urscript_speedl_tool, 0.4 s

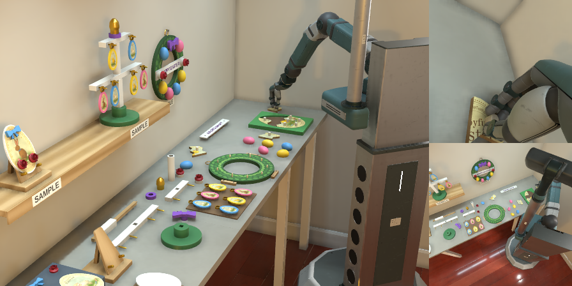R 304 1020 2919, 1 100 1, -47 0 88, 6, tips 15 34 125, 24 55 126, 7 55 126. Base. Camera 1046, 0 39 92, 100 -1 0

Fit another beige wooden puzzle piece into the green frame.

speedl(in_tool([0.001, -0.002, -0.038, 0.00, 0.00, 0.00]), a=5)
rq_move(255)
set_thumb([0.002, 0.012, -0.003])
set_index([0.002, -0.007, -0.001])
set_middle([0.001, -0.005, -0.001])
set_base([0.000, 0.000, 0.000])
